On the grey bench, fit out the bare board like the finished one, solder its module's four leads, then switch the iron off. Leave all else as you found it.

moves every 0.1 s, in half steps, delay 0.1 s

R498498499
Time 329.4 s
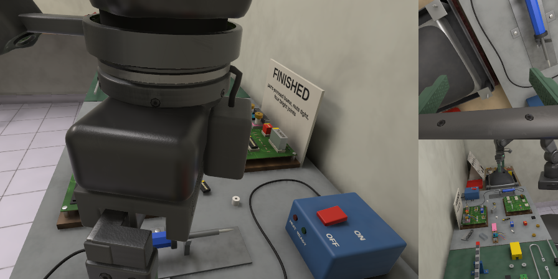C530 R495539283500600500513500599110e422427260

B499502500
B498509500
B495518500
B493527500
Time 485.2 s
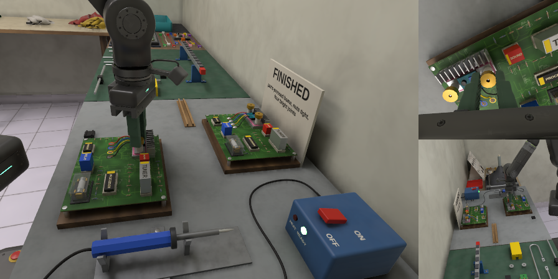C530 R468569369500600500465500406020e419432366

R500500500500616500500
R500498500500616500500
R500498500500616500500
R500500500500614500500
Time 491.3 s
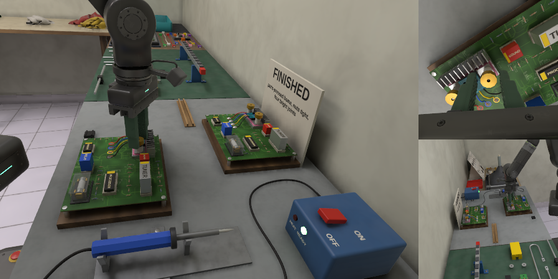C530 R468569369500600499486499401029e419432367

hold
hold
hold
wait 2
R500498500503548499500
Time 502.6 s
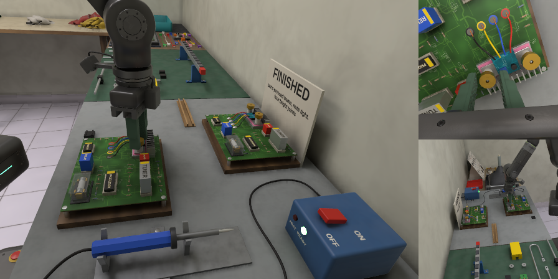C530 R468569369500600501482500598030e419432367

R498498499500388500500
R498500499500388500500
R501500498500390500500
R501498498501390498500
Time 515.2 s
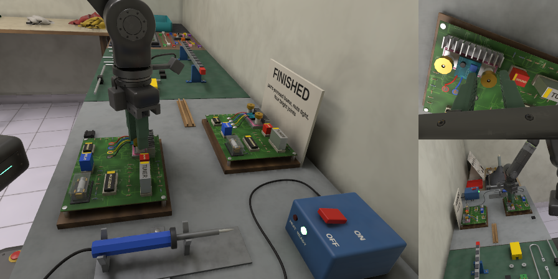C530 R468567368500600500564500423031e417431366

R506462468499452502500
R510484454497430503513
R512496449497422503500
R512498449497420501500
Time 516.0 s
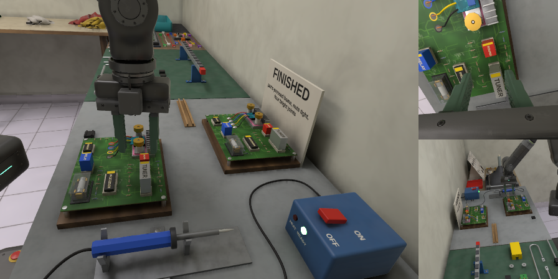C530 R473562348501600496598500521044e417430357

R511498451494420498500
R513498451495420496500
R514498449494420493500
R517500446491424490500
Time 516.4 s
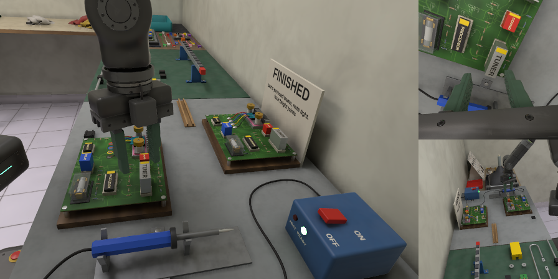C530 R477562336509599494562499578044e418430352

R518498443488430482500
R519498445487438473500
R517496457489452474500
R513496468491464479500
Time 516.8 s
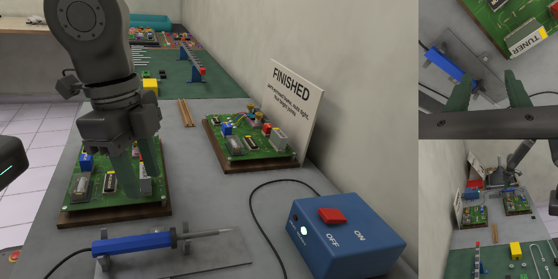C530 R481562326527596493527499596044e417429347

R510498474495470481500
R510498476498472482500
R508496480499478487500
R507496483498482488500
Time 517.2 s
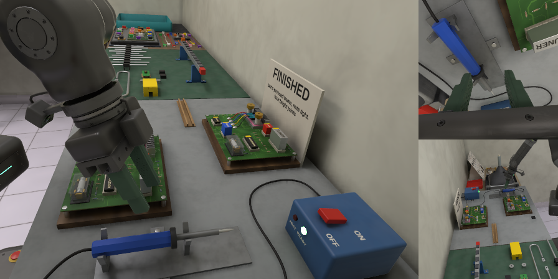C530 R483561320540592498507499600044e416429343

R503498486499484491500
R503498488499486491500
R504498489499486491500
R504498489501486492500
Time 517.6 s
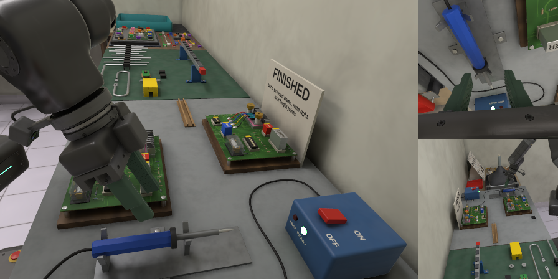C530 R485561317547588503494500600044e416429340

R503498488501486492500
R504500489501484492500
R505512487502480490500
R506520485503480488500
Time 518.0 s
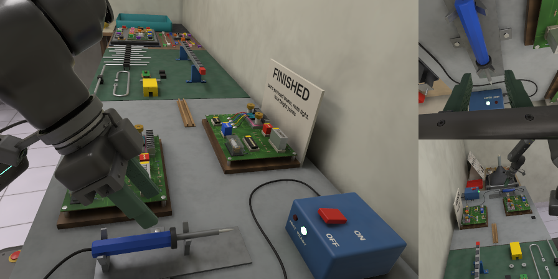C530 R486562315552585509483500599044e417430334

R504514489502486490500
hold
hold
hold
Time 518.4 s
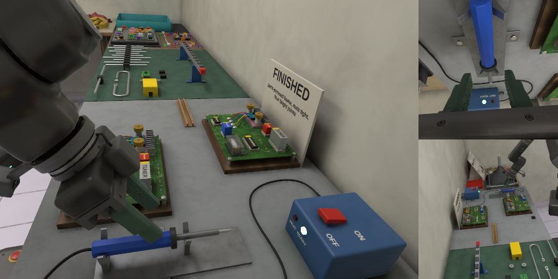C530 R486564313555583513477500597044e419432330

hold
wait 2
R499498504
hold
hold
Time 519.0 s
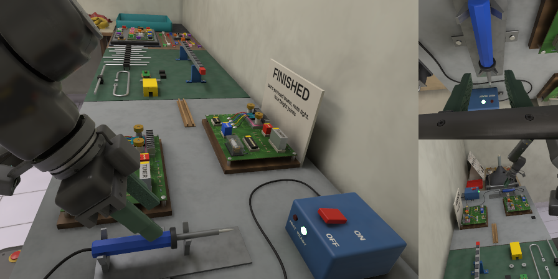C530 R486564314554583513477500597044e419431330

hold
R498532499
R499562497500502500500
R499560497
R498542499
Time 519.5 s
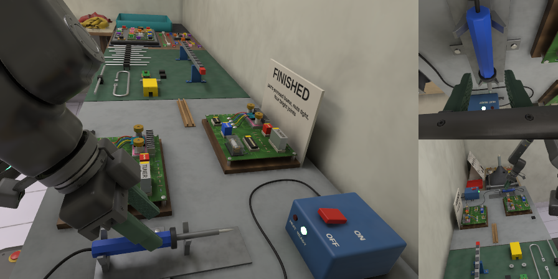C530 R486573313554583513478500598044e427437325

R497522501
hold
hold
R497498501500500500460
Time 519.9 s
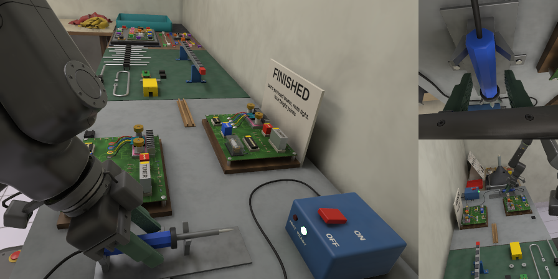C530 R486577313555583513478500598044e429439323

R497498501500500500460
R497498501500500500460
R497498501500500500465
hold
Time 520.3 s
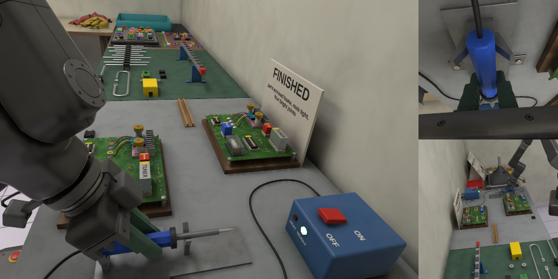C530 R486577313554583513478499598020e429439323

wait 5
R500468500
R497434501498498499500
R487416510499492504500
R478414517496486509500
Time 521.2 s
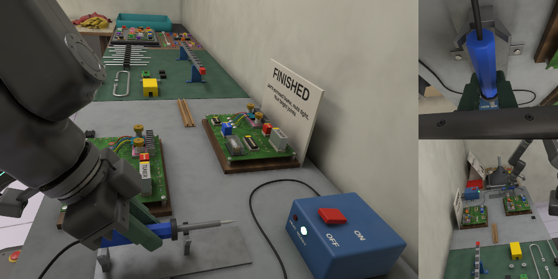C530 R485565314553584514475500597020e419432329

R465436529493474519500
R450462540490464526500
R443476542487460527500
R441480539485460526500
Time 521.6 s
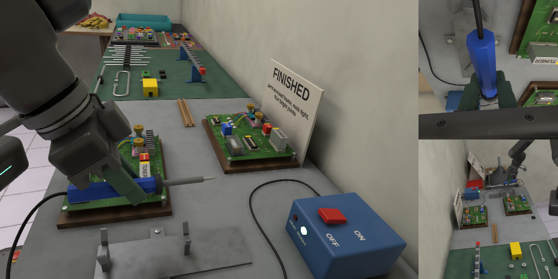C530 R475555322534592518452500588020e407426339

R442482537484460524500
R442482537482458523500
R444482538480458522500
R445482536477460521500
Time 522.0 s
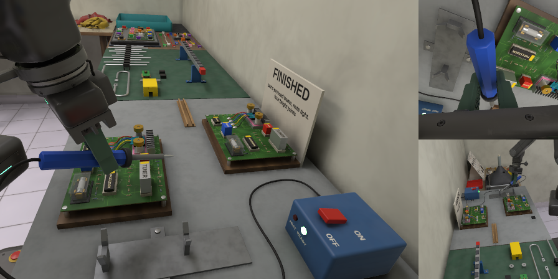C530 R464551329514598514430500571020e399423345

R446480534476460518500
R446480534476458516500
R447488537475458514500
R450502538476462512500
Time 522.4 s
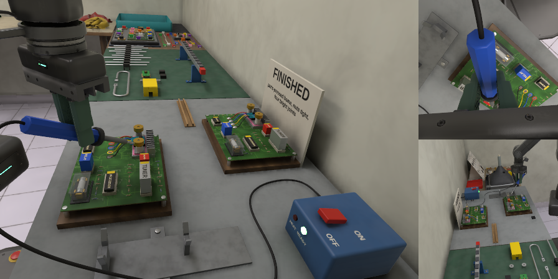C530 R453547337499600496411501545020e390421350

R463528533484474507500
R479548526492486503500
R492536516
hold
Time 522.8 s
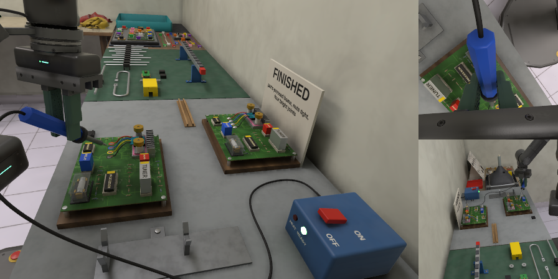C530 R446554344495599485404500529020e395422354

hold
hold
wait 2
R501500498
hold
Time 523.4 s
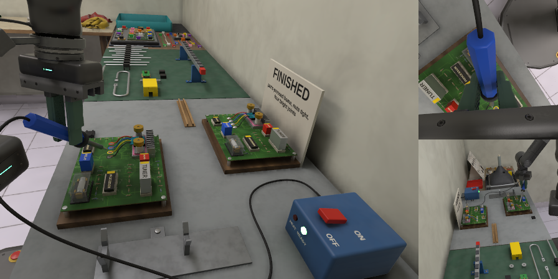C530 R446555344495599485404500530020e395422354

hold
hold
R499510497
R499522497
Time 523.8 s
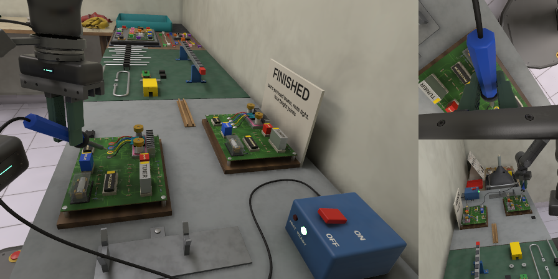C530 R446556344495599485404500530020e396422354

R501522498
R500514500
hold
hold
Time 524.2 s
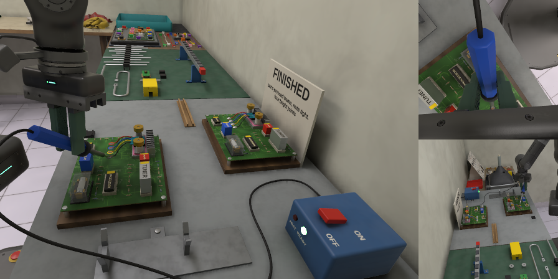C530 R446559344495599485404500530020e400423355

hold
hold
hold
hold
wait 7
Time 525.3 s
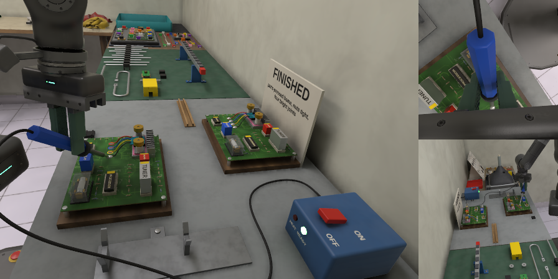C530 R446559344495599485404500530020e400423355

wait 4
R498490506
R496482511
R494490519
R494504521
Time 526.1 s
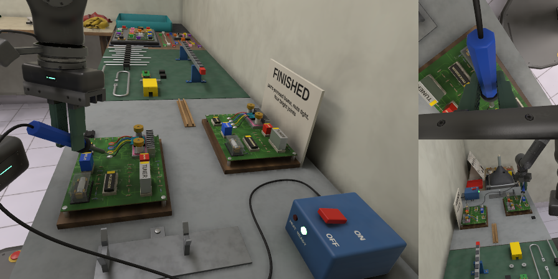C530 R445557346496599485404500530020e397422356

R497512514
R498512506
hold
hold
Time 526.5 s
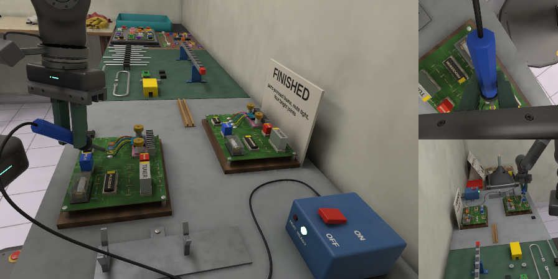C530 R445559348495599485404500530020e399423357

hold
hold
hold
hold
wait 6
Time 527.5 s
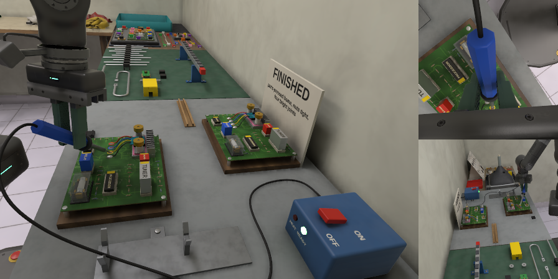C530 R445559348495599485404500530020e399423357

hold
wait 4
R499490504
R496482511
R494490519
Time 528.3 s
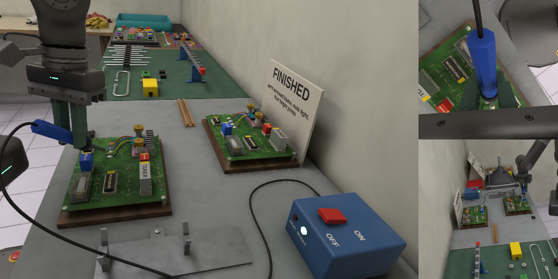C530 R445558349495599485404500530020e396422357

R494504521
R497510514
R499510504
R498506499
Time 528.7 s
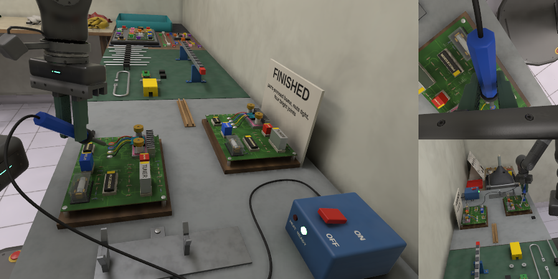C530 R444559352495599485404500530020e398423358

R498502499
hold
hold
hold
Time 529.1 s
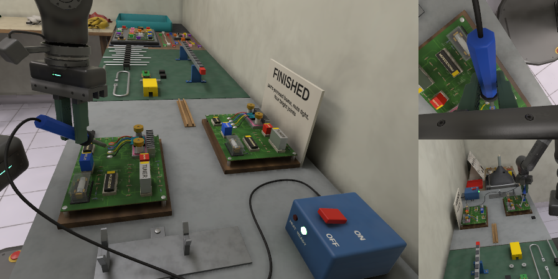C530 R444559352495599485404500530020e398423358

hold
hold
hold
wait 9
R498488506
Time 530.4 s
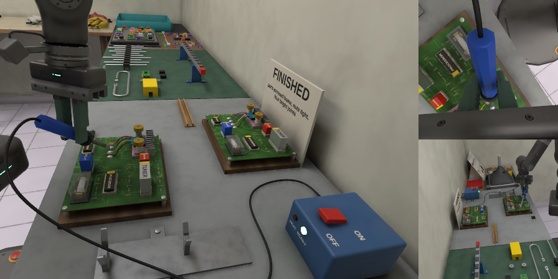C530 R444559352495599485404500530020e398423358

R497480512
R495490517
R494506521
R497512514
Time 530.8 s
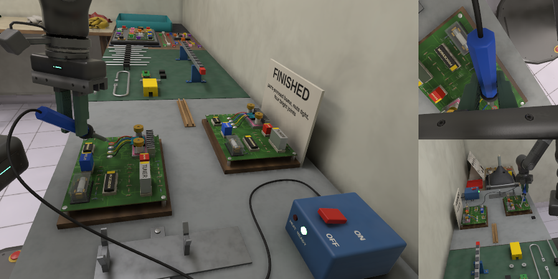C530 R443558356496599485404500530020e396423359

R499510504
R498506499
hold
hold
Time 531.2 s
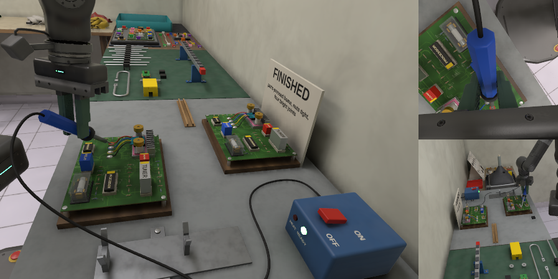C530 R443559357495599485404500530020e397423360

hold
hold
hold
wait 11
R503470488
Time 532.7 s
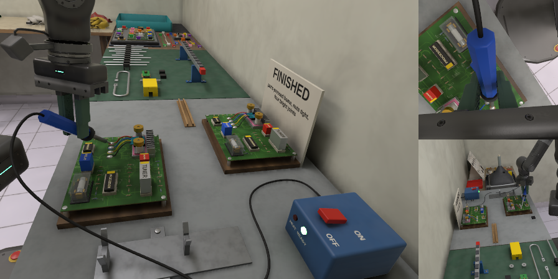C530 R443559357495599485404500530020e397423360

R507442472
R511438444
R522452423503504499500
R537476422510518496500
